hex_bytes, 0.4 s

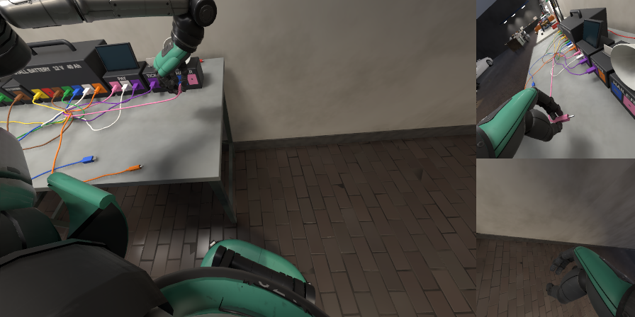R 470 27 69, -1 100 1, 59 0 81, 24, tips 15 27 124, 24 66 125, 6 66 125, -10 40 66, -21 39 59. L -205 277 446, -7 99 10, 98 5 19, 6, tips 12 -35 124, 24 -56 126, 6 -57 126, -10 -43 56, -22 -42 51. Base. Head 21 46. Camera 385, -7 84 54, 100 8 0

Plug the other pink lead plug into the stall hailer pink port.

8047FD7FE800800800C05800800800800800800800800800800800800800800800800800800800800800FFF80A7CB7E67FD81D7F27F68237E98008008008008008008008057FD800800
